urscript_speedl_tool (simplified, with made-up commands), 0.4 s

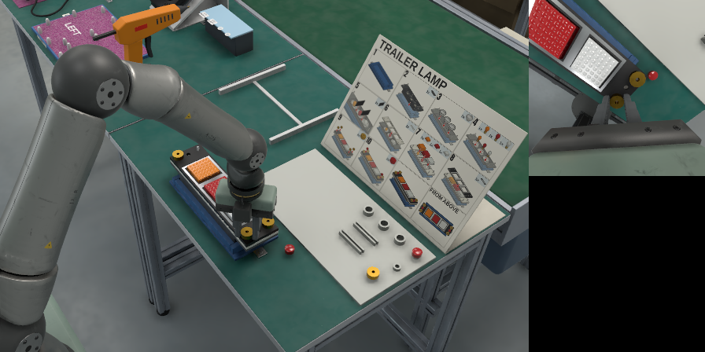R -27 1010 861, 0 100 0, 98 0 -19, 25. Base. Camera 1089, 1 70 71, 100 -1 0

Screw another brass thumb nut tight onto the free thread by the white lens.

speedl(in_tool([0.000, 0.000, 0.000, 0.00, 0.00, 2.10]), a=5)
rq_move(211)
set_base([0.000, 0.000, 0.000])
